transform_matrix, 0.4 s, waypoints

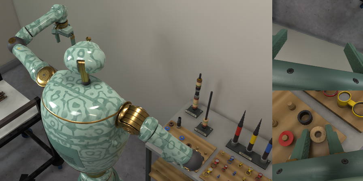R 336 -444 28, 54 -53 -65, -70 -72 1, 31. L 372 459 478, 0 0 -100, 0 100 0, 110. Base. Camera -656 -718 1536, 60 40 -69, 55 -84 -1
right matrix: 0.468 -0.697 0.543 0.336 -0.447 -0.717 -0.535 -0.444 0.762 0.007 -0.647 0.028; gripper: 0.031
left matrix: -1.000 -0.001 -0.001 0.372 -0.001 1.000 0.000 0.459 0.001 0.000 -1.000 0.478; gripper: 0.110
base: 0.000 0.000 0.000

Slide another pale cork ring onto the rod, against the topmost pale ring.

right matrix: 0.468 -0.697 0.543 0.407 -0.448 -0.717 -0.534 -0.427 0.762 0.007 -0.648 0.168; gripper: 0.021
left matrix: -1.000 -0.001 -0.001 0.372 -0.001 1.000 0.000 0.460 0.001 0.000 -1.000 0.478
